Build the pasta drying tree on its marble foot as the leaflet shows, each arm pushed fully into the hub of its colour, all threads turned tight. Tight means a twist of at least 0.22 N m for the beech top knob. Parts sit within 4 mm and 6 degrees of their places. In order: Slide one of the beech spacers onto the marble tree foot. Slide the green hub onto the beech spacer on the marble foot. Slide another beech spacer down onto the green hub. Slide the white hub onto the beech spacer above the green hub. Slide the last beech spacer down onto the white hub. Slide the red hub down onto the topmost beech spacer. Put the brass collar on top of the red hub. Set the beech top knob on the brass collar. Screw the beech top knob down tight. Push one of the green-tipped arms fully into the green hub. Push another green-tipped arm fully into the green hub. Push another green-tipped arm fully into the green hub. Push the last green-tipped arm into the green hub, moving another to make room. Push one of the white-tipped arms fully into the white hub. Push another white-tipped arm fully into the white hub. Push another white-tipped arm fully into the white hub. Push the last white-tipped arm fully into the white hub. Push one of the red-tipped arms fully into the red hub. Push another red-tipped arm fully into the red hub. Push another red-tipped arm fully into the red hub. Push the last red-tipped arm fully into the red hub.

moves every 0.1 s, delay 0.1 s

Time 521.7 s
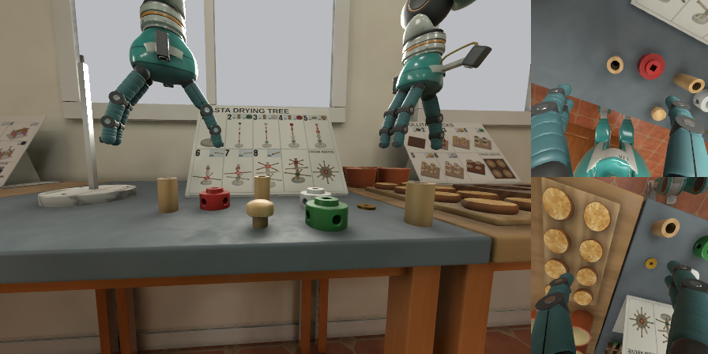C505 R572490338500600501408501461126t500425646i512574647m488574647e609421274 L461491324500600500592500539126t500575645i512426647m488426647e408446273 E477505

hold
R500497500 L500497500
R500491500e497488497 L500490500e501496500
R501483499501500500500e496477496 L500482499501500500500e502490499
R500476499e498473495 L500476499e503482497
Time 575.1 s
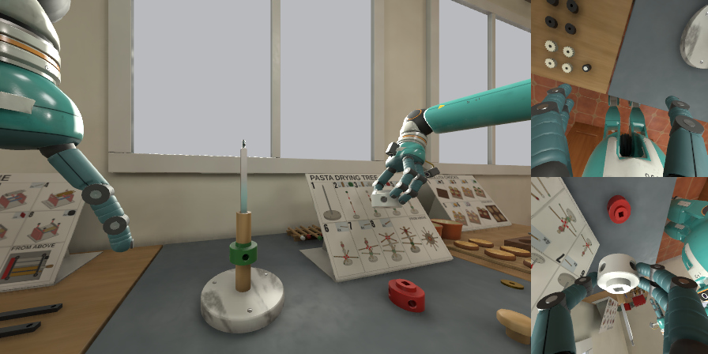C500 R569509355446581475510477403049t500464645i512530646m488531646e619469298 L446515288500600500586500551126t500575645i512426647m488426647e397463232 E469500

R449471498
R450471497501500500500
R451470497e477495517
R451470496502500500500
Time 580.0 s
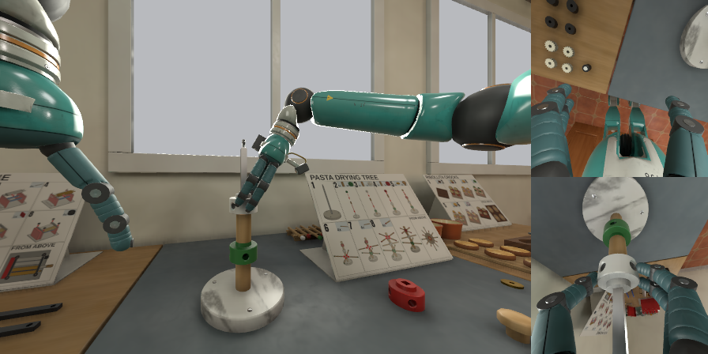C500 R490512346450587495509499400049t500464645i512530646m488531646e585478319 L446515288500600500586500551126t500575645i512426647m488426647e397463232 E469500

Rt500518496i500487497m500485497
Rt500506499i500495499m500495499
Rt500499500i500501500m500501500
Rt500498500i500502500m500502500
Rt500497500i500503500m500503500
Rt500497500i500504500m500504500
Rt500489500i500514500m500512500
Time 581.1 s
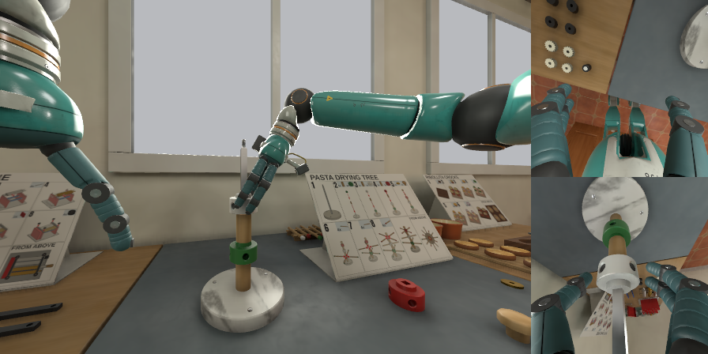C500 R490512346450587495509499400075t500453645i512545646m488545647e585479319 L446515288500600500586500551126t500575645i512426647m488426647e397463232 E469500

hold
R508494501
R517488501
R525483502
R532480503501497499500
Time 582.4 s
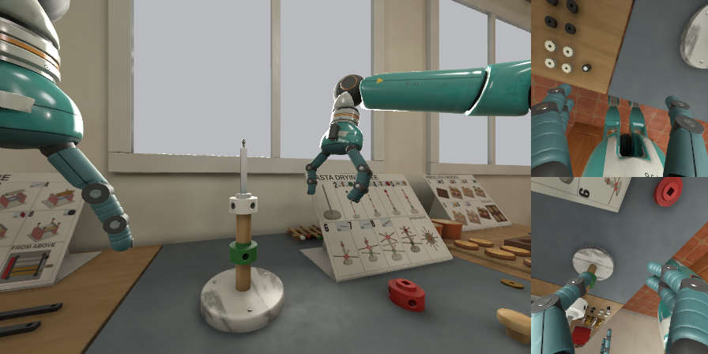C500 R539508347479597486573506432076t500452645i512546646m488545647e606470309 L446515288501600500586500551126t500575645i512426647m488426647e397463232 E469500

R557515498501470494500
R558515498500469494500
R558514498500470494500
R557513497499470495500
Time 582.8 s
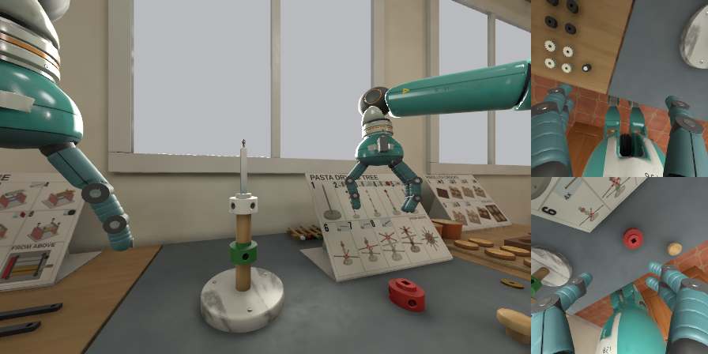C500 R565515346496598482596499472076t500452645i512546646m488545647e615468301 L446515288501600500586500551126t500575645i512426647m488426647e397463232 E469500

R557512497498470495500
R557512497497470495500
R559512496496470496500
R558511496496471496500
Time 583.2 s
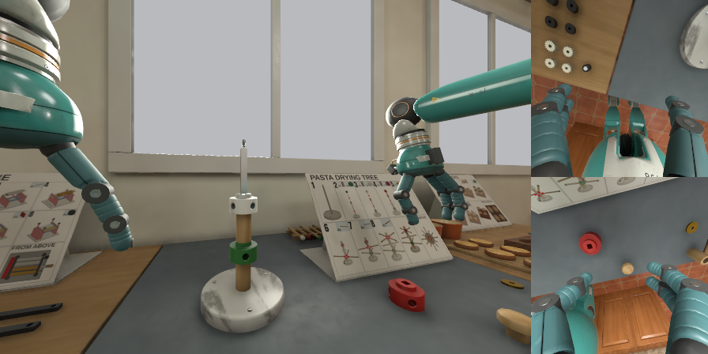C500 R591520344512597481598491517076t500452645i512546646m488545647e622462292 L446515288501600500586500551126t500575645i512426647m488426647e397463232 E469500

R558509496496471495500
R559509495494470495500
R558510494493470496500
R558510494493469496500e504488486
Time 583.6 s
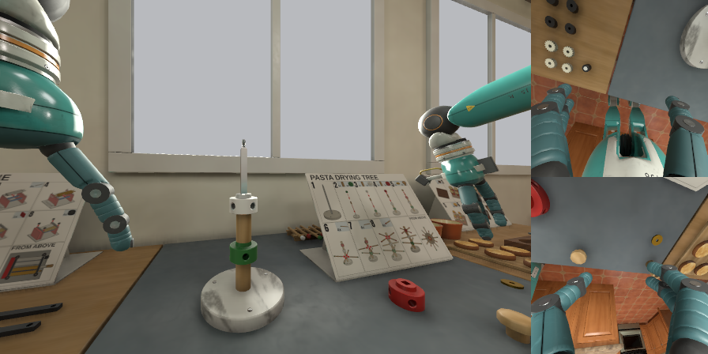C500 R617525342527595482580488559076t500452645i512546646m488545647e625455284 L446515288501600500586500551126t500575645i512426647m488426647e397463232 E469500

R558511494491468494500
R555513494490469494500
R540516494491474495500
R524514496493481496500
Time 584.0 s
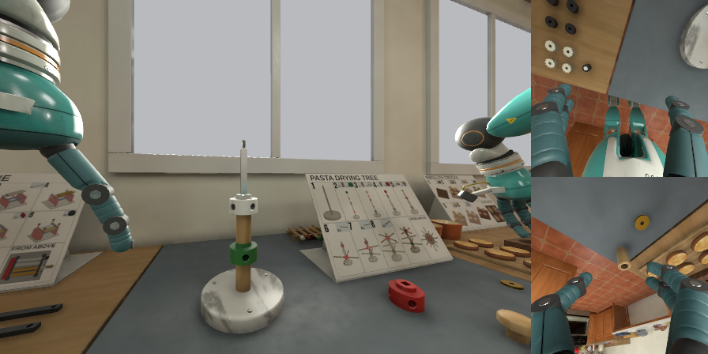C500 R643530340542590486543494590076t500452645i512546646m488545647e626451279 L446515288501600500586500551126t500575645i512426647m488426647e397463232 E469500

R511510498495489497500
R505505500497495499500
R502502500499498500500
hold
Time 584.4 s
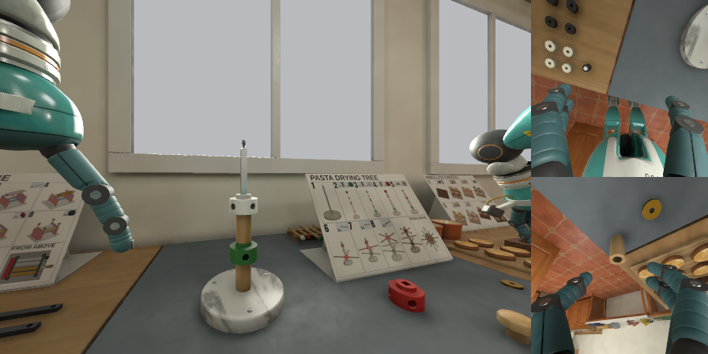C500 R650534339548587487525500597076t500452645i512546646m488545647e626451279 L446515288501600500586500551126t500575645i512426647m488426647e397463232 E469500

hold
hold
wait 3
R502511498t500509500i500491500m500492500
R505523496t500513500i500488500m500488500
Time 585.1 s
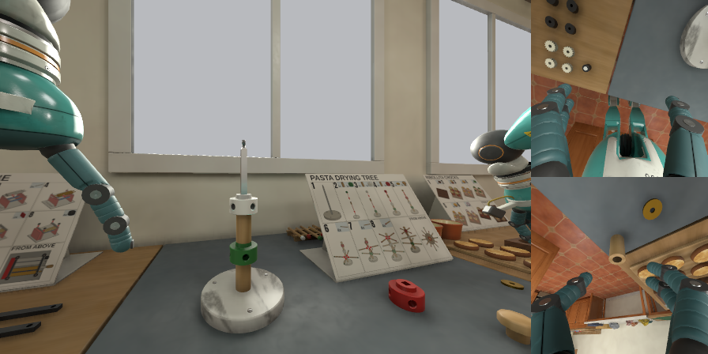C500 R650534339548587488524500597076t500452645i512546646m488545647e626451279 L446515288500600500586500551126t500575645i512426647m488426647e397463232 E469500

R506527496t500512500i500488500m500488500
R505524498t500512500i500488500m500488500
R505520498t500511500i500488500m500488500
R504516498t500512500i500488500m500488500
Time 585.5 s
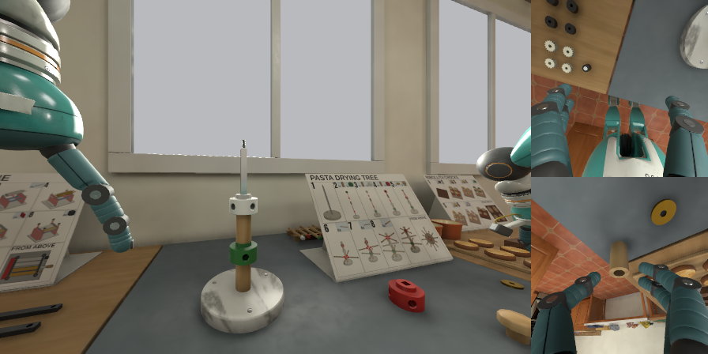C500 R653545337548587488524500597049t500466645i512533646m488533647e627455281 L446515288501600500586500551126t500575645i512426647m488426647e397463232 E469500

R503512499t500512500i500488500m500488500
R503508499t500503500i500498500m500498500
R501504500t500509497i500493498m500492498
R500502500t500517493i500488496m500486495
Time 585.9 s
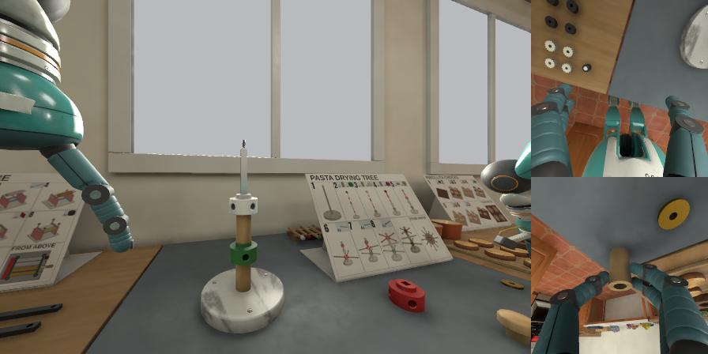C500 R654550337548587488524500597026t500478646i512520647m488522647e627457283 L446515288500600500586500551126t500575645i512426647m488426647e397463232 E469500

Rt500522490i500483494m500481493
Rt500520491i500485495
Rt500518493i500487496m500483494
Rt500514495i500490497m500486495
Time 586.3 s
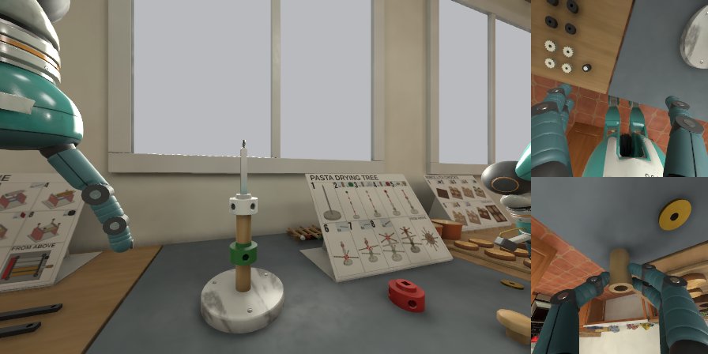C500 R654551337548587488524500597021t500481644i512518646m488521646e627458283 L446515288500600500586500551126t500575645i512426647m488426647e397463232 E469500

hold
hold
hold
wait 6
R498492500
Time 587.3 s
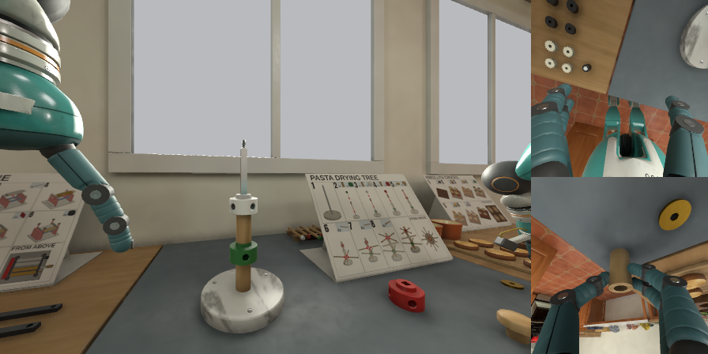C500 R654551337548587488524500597022t500480644i512518646m488520646e627458283 L446515288500600500586500551126t500575645i512426647m488426647e397463232 E469500

R496484501
R493475502
R488469503501504502500
R475465505505516509500
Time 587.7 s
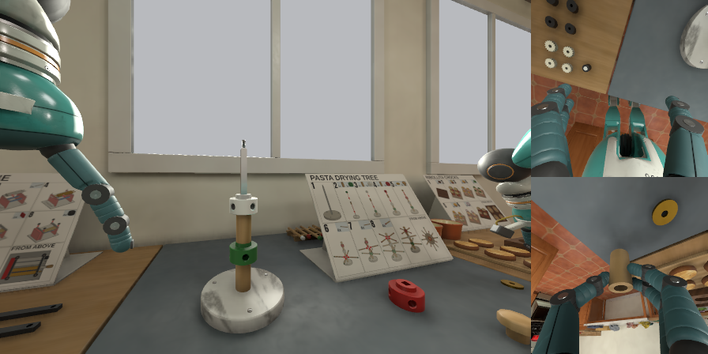C500 R652543337548587488525500597022t500480644i512518646m488520646e627454281 L446515288500600500586500551126t500575645i512426647m488426647e397463232 E469500

R461464507508528516500
R452468507506531517500t500515494i500489496m500485495
R448474507503530516500t500518493i500487495m500483494
R446477506501528514500t500520492i500486495m500482493
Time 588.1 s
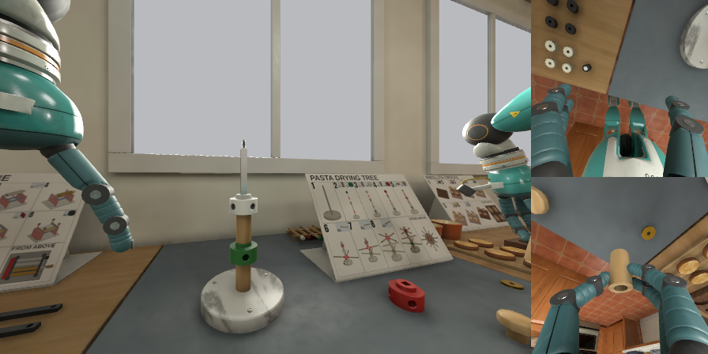C500 R633528340521596483560501580022t500480644i512518646m488520646e626450279 L446515288500600500586500551126t500575645i512426647m488426647e397463232 E469500

R445478506499527512500t500521491i500485494m500481493
R445478506497526511500
R445478505496524510500
R445478504496523508500
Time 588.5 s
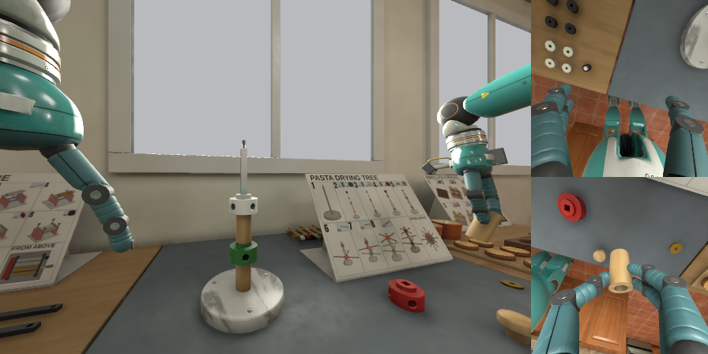C500 R608518342495597478586515549021t500481644i512518646m488520646e626453282 L446515288500600500586500551126t500575645i512426647m488426647e397463232 E469500

R445478504495523507500
R445477504494523506500
R446477504494522505500
R445476504493522504500e489510518
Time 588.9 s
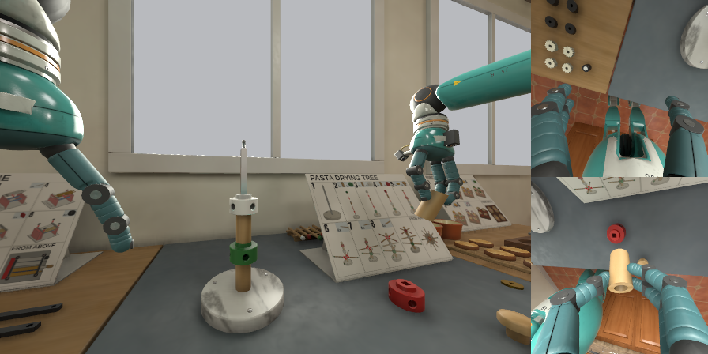C500 R583508344478594475595527516021t500481644i512518646m488520646e623458288 L446515288500600500586500551126t500575645i512426647m488426647e397463232 E469500

R446475503493521504500
R445474503493521503500
R446476503492521502500
R446474503492521501500
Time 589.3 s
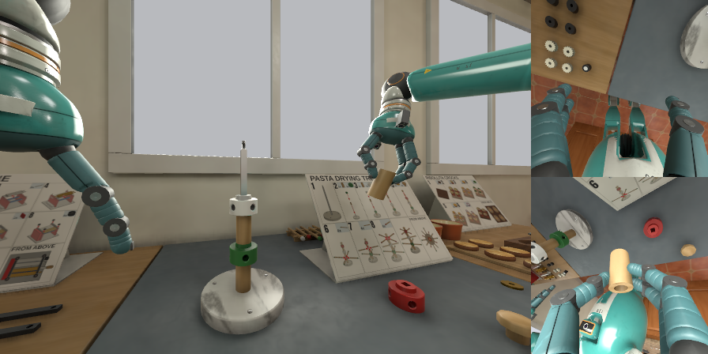C500 R559497345465590475593531482021t500481644i512518646m488520646e617463297 L446516288500600500586500551126t500575645i512426647m488426647e397464232 E469500

R446473502492520500500
R446472501493520500500
R447472501493520499500
R447471501492520498500
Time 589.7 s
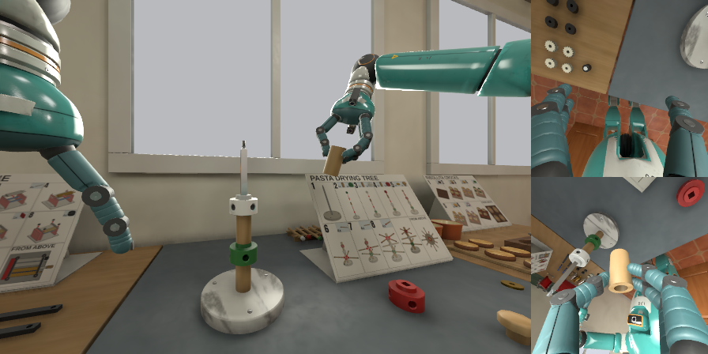C500 R535485346457587477583528452021t500481644i512518646m488520646e606465307 L446516288500600500586500551126t500575645i512426647m488426647e397463232 E469500

R447471501492520497500
R448470500493521497500
R447469499493522497500
R447470499492524496500
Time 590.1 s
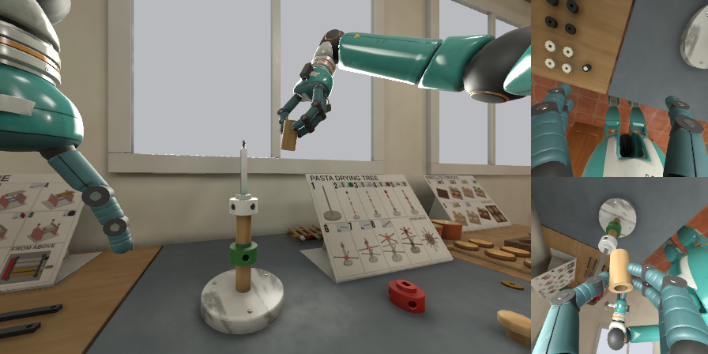C500 R511472347454587480565517426021t500481644i512518646m488520646e588461315 L446516288500600500586500551126t500575645i512426647m488426647e397463232 E469500

R449473499492525495500
R462483499492523496500
R476494499493519498500
R489500500496512500500
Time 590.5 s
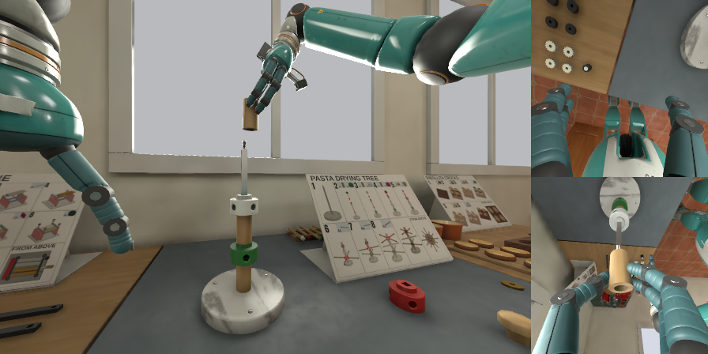C500 R492462346454587485536503407021t500481644i512518646m488520646e570453318 L446516288501600500586500551126t500575645i512426647m488426647e398463232 E469500

R496500500498506501500
R499500500
hold
hold
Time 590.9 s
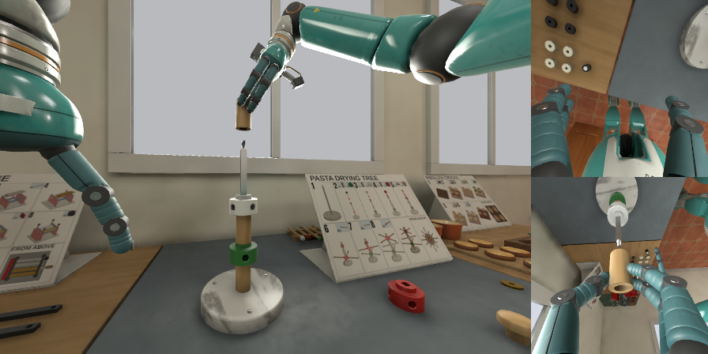C500 R490462346452587486527500404021t500481644i512518646m488520646e568452318 L446516288500600500586500551126t500575645i512426647m488426647e397464232 E469500

hold
hold
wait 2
R499507500500501499500
R499515500500502498500
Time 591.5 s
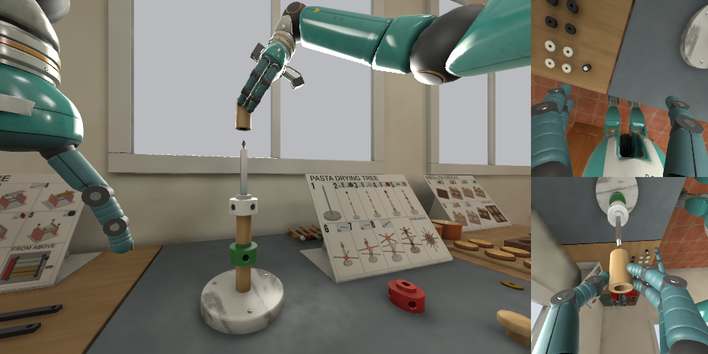C500 R490463346452587486527500404021t500481644i512518646m488520646e568453318 L446516288500600500586500551126t500575645i512426647m488426647e397464232 E469500

R499520500499502498500
R500521500499501498500
R500522500
R500525500
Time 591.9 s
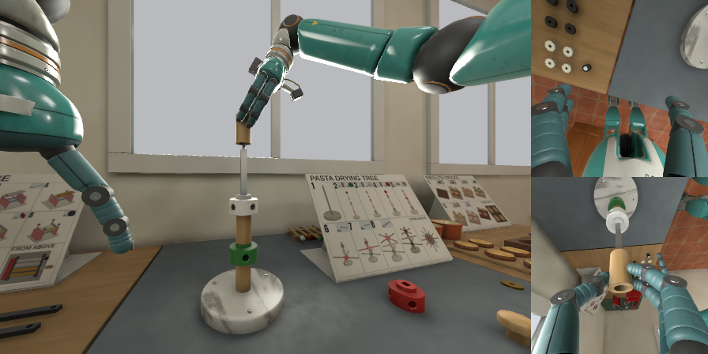C500 R489471346455588487525499403021t500481644i512518646m488520646e570456318 L446516288501600500586500551126t500575645i512426647m488426647e397464232 E469500

R500535500
R500545500
R500545500t500514495i500489496m500485495
R500539500t500513496e512514501
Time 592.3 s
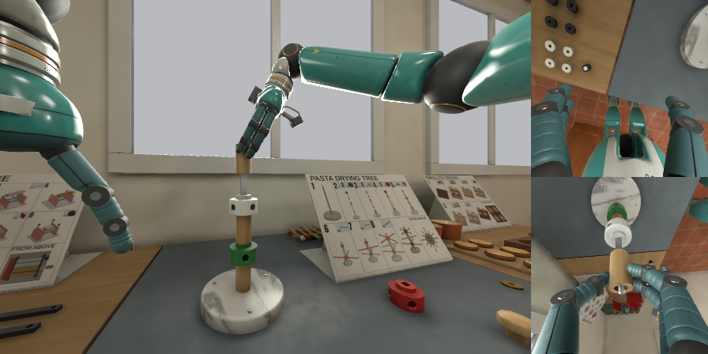C500 R489488346455588487525498403021t500481644i512518646m488520646e575463320 L446516288501600500586500551126t500575645i512426647m488426647e397464232 E469500

R500527499
R500517499
R500507500
Rt500517494m500485495
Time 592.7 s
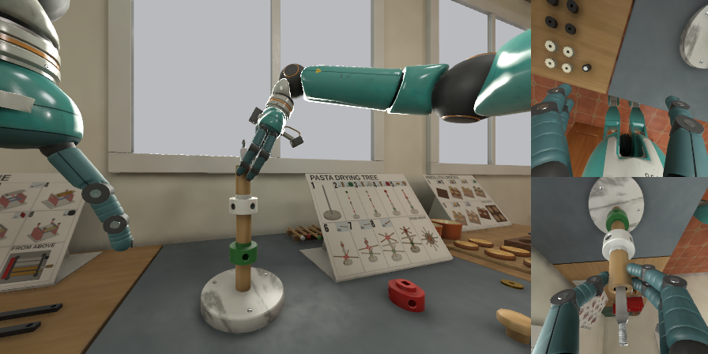C500 R489497346454588487525499403022t500480645i512517645m488520646e579467320 L446515288500600500586500551126t500575645i512426647m488426647e397463232 E469500

Rt500519493i500487496m500483494
Rt500521491i500486495m500481493
Rt500516494i500489496m500486495
Rt500505499i500496499m500495499
Rt500499500i500501500m500501500
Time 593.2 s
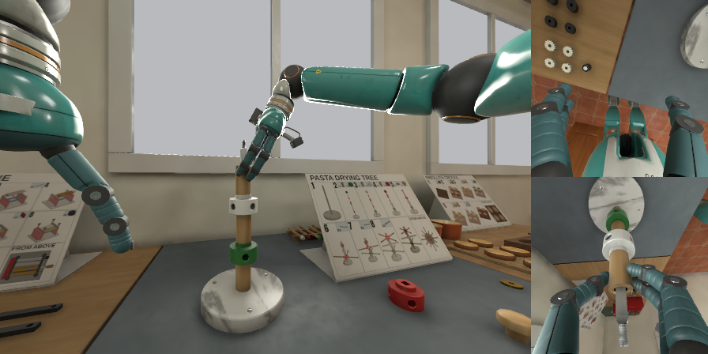C500 R489497347454588487525499403021t500480645i512518645m488520646e579468320 L446516288501600500586500551126t500575645i512426647m488426647e397464232 E469500

Rt500498500i500502500m500502500
Rt500497500i500504500m500503500
Rt500496500i500505500m500504500
Rt500488500i500513501m500511500
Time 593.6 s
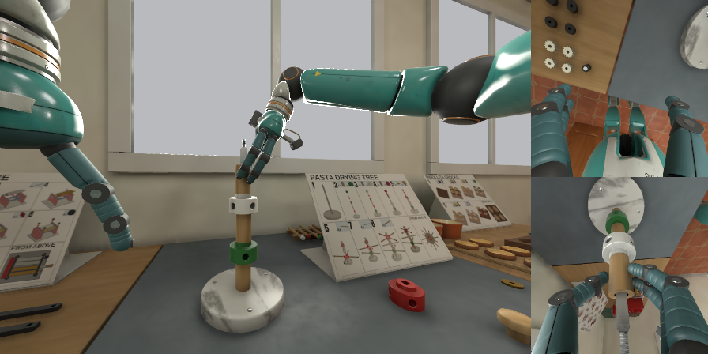C500 R489498346455588487525498403028t500477645i512520645m488523646e579468320 L446515288500600500586500551126t500575645i512426647m488426647e397463232 E469500

Rt500490500i500511501m500509500
hold
Ri500504500
Rm500501500
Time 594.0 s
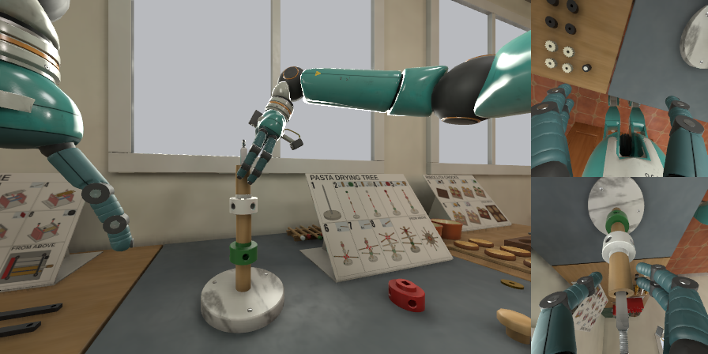C500 R489498346455588487525499403048t500467645i512532646m488532647e579468320 L446515288500600500586500551126t500575645i512426647m488426647e397463232 E469500

hold
hold
R507495502t500491500i500508500m500509500
R515489505t500483500i500517500m500517500
R523483507t500482500i500518500m500518500
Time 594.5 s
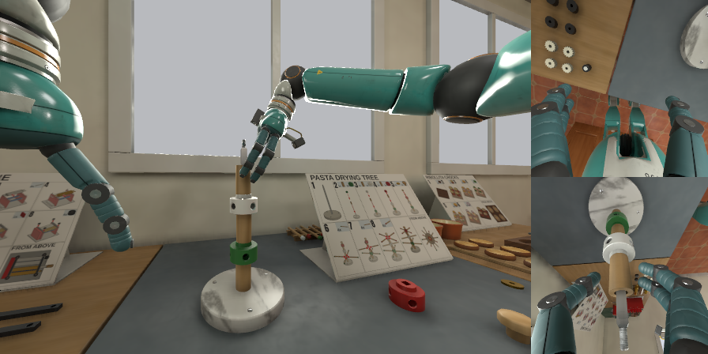C500 R492497347455588487525499403058t500462645i512537646m488537647e579468320 L446515288501600500586500551126t500575645i512426647m488426647e397463232 E469500

R529483508i500512500
R537494508498497499500
R545509507496495498500
R547523504495494498500
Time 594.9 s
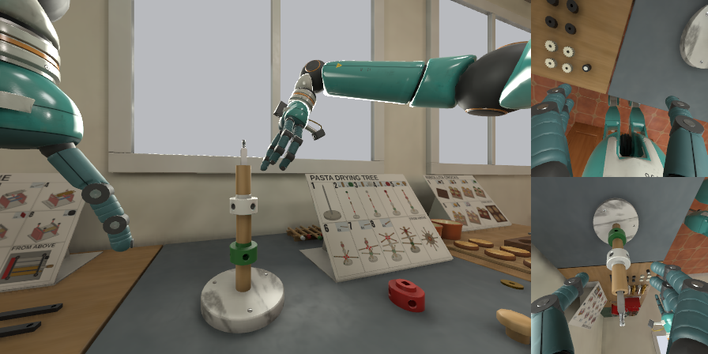C500 R506493350456588484528497404087t500447645i512551646m488552647e586465317 L446515288501600500586499551126t500575645i512426647m488426647e397463232 E469500

R545531501495494499500
R545534499496495499500
R545534498497496499500
R545533497498496499500
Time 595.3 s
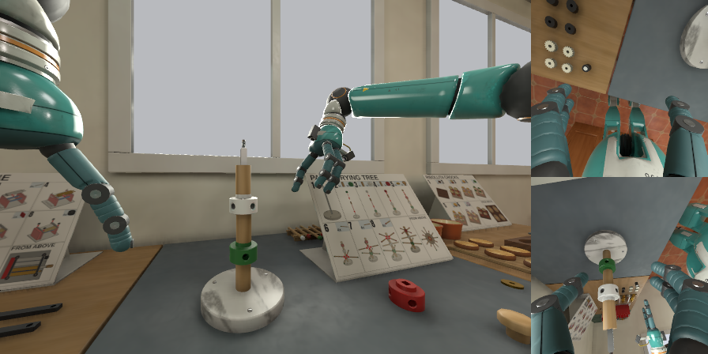C500 R526506350459588475535490407088t500447645i512551646m488552647e599469312 L446515288501600500586500551126t500575645i512426647m488426647e397463232 E469500

R546533497499496500500
R547531497500496501500
R547530496500497501500
R548529495501497502500
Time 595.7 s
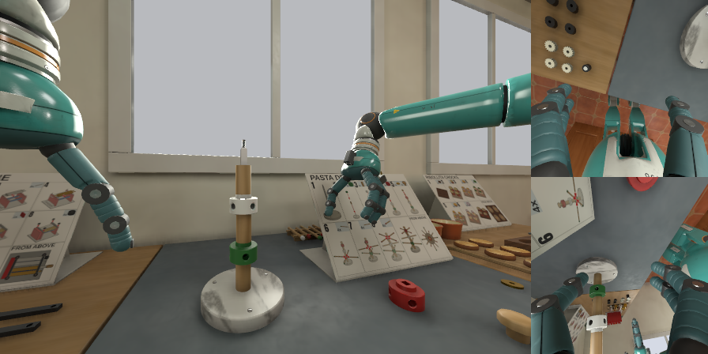C500 R547520349460587472541490409088t500447645i512551646m488552647e611471305 L446515288501600500586500551126t500575645i512426647m488426647e397463232 E469500

R549528494503498502500
R549528494504498503500
R547528494505498503500
R533525495504498502500
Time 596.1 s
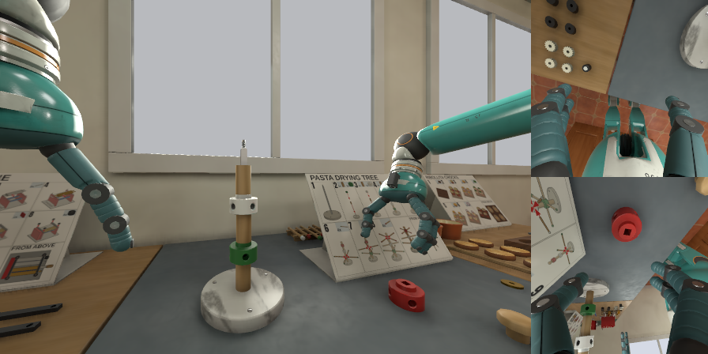C500 R569533346457587474544495411088t500447645i512551646m488552647e621468295 L446515288501600500586500551126t500575645i512426647m488426647e397463232 E469500

R517520496503498501500
R507513497
R503505499501500501500
R501502500
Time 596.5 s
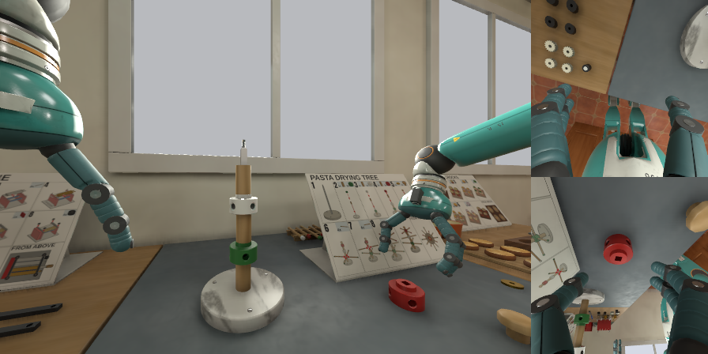C500 R576540344456587477546500411088t500447645i512552646m488552647e624466291 L446515288501600500586500551126t500575645i512426647m488426647e397463232 E469500

hold
hold
hold
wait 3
R498512499t500512500i500491500m500492500
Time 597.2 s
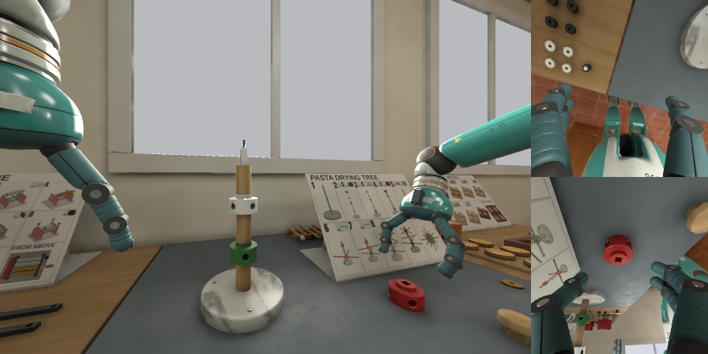C500 R576540344456587477546500411088t500447645i512552646m488552647e624466291 L446515288500600500586500551126t500575645i512426647m488426647e397463232 E469500

R495523498t500516500i500488500m500488500
R494527498t500513500i500488500m500488500
R495525498t500505500i500488500m500488500
R496520498t500501500i500489500m500488500
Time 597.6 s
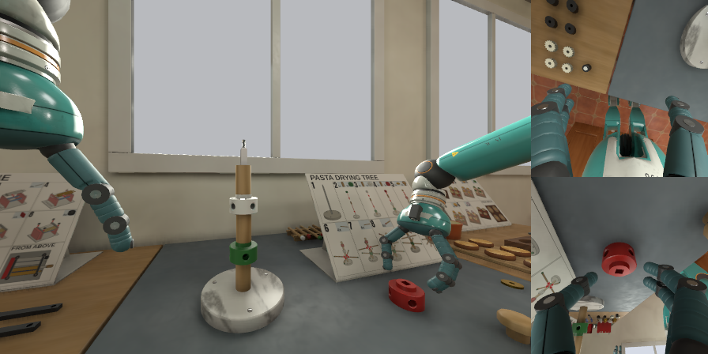C500 R574550344455587477546500411062t500461645i512540646m488541647e623469292 L446515288500600500586500551126t500575645i512426647m488426647e397463232 E469500

R496516498500500499500t500504500i500495500m500495500
R497512498i500495500m500495500
R498509499t500501500i500499500m500499500
R499505499t500508499i500493499m500492499
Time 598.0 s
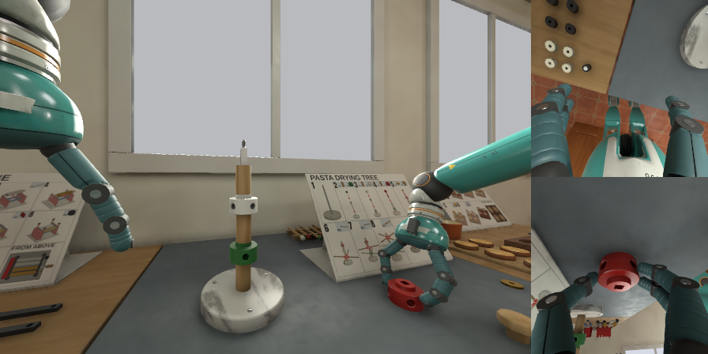C500 R573556343456587477546500411053t500463646i512532647m488534647e623473294 L446515288500600500586500551126t500575645i512426647m488426647e397463232 E469500

Rt500518496i500487497m500485497
Rt500525493i500482495m500480495
hold
Rt500525493i500481495m500479494
Rm500479495
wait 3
R502493501
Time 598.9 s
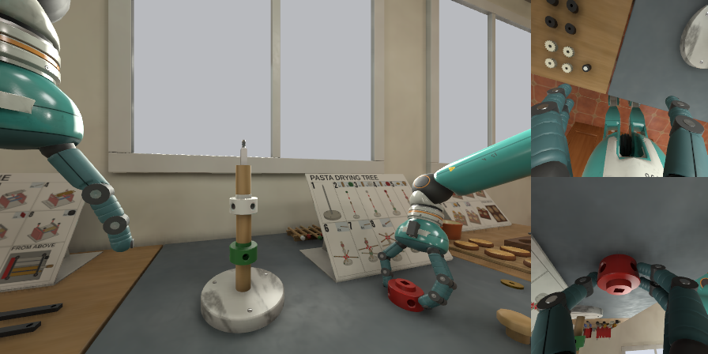C500 R572557343456587477546500411049t500464645i512531646m488532646e623474294 L446515288500600500586500551126t500575645i512426647m488426647e397463232 E469500

R504484502
R506476504
R505470505499500502500
R495462507496499508500
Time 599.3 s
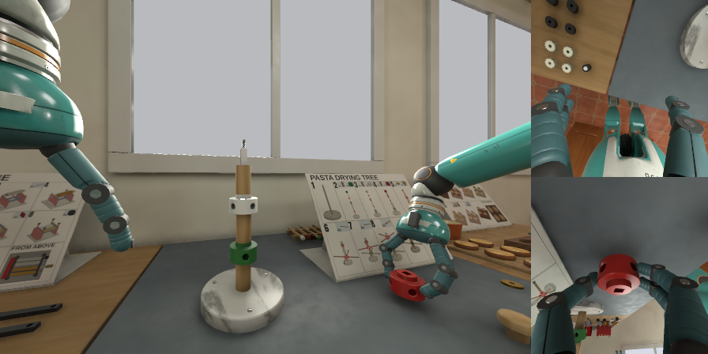C500 R574551344456587477546500411049t500464645i512531646m488532646e623471293 L446515288500600500586500551126t500575645i512426647m488426647e397463232 E469500

R483455508493498513500
R471455508492498516500e490505512
R464458507491499517500
R461459506492499515500
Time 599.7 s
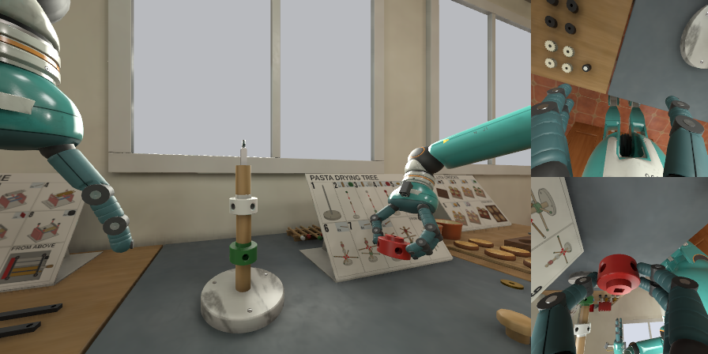C500 R567533347443576469548501412049t500464645i512531646m488532646e621471295 L446516288500600500586500551126t500575645i512426647m488426647e397464232 E469500

R459463504493499513500
R458461504495499511500
R458460502496499509500
R458461502497499506500
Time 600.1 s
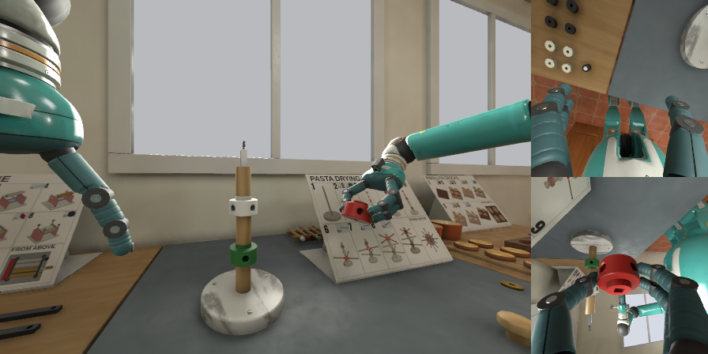C500 R549515348430559461549501413049t500464645i512531646m488532646e615474301 L446516288500600500586500551126t500575645i512426647m488426647e397464232 E469500

R458461501498499504500
R457461501
R457461500501500500500
R457461499502499497500
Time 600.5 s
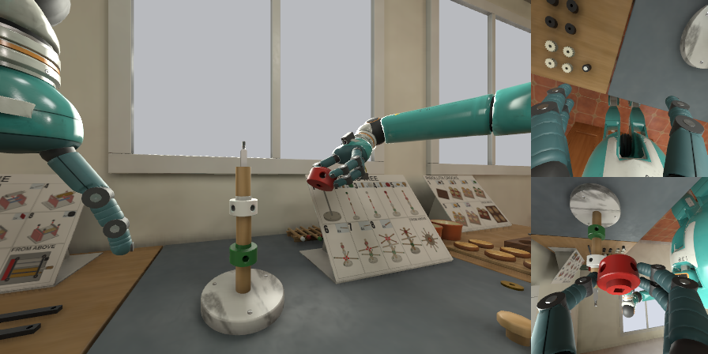C500 R530498349426553458551502414049t500464645i512531646m488532646e607474308 L446516288500600500586500551126t500575645i512426647m488426647e397464232 E469500

R456460498503499494500
R456460498505499491500
R455460497507499488500
R454462495509498484500
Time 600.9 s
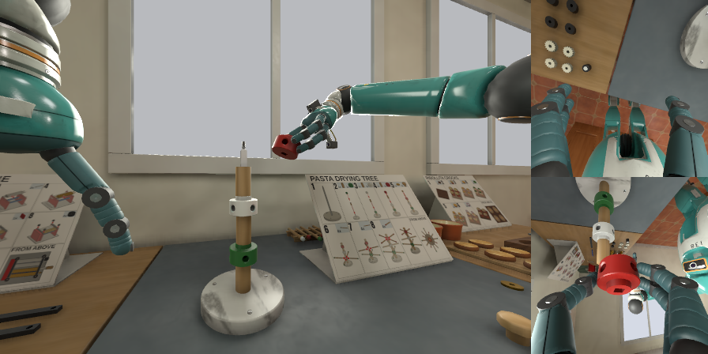C500 R511480348432561460552501415049t500464645i512531646m488532646e592468315 L446516288500600500586500551126t500575645i512426647m488426647e397464232 E469500

R455465494511498481500
R464479495510498482500
R476494496508499486500
R488502498505500492500
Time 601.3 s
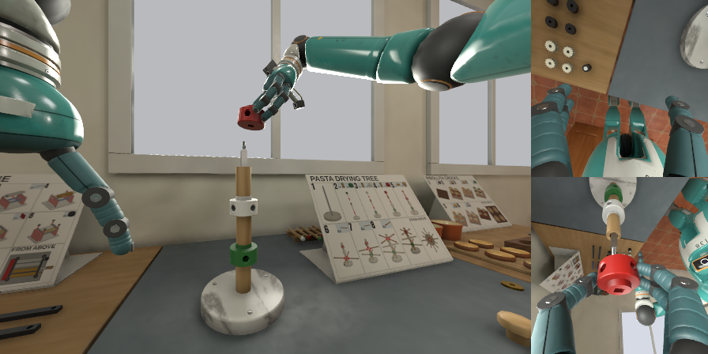C500 R494467347450580467555500416049t500464645i512531646m488532646e567454318 L446516288500600500586500551126t500575645i512426647m488426647e398464232 E469500

R496501500502500496500
hold
hold
hold
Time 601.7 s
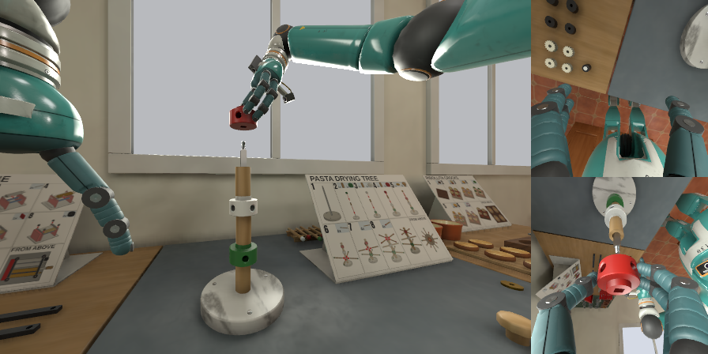C500 R490467346460587471555498416049t500464645i512531646m488532646e561451317 L446516288500600500586500551126t500575645i512426647m488426647e397464232 E469500

hold
hold
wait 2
R500506500
R500512500501499500500
